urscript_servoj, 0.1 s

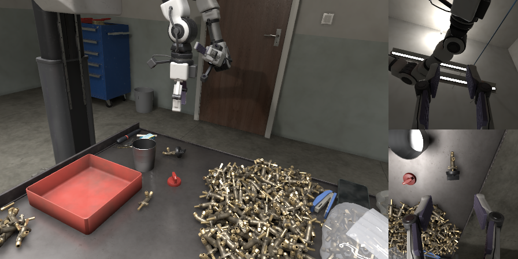R joints 107 -11 82 7 -24 -11, 596 -161 193, 0 0 -100, -27 96 0, 62. L joints 87 -3 66 -80 107 35, 588 16 346, 0 -94 34, 98 -7 -21, 40. Torso joints 797. Camera 954 -837 459, -37 83 -42, 90 43 7
servoj([1.8594, -0.1953, 1.4233, 0.1206, -0.4264, -0.1920]) # right
rq_move(90) # right
servoj([1.5132, -0.0511, 1.1463, -1.3973, 1.8703, 0.6029]) # left
rq_move(149) # left
set_torso([0.797])

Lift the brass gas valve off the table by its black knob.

servoj([1.5115, -0.0507, 1.1414, -1.3965, 1.8697, 0.6070]) # left
set_torso([0.777])
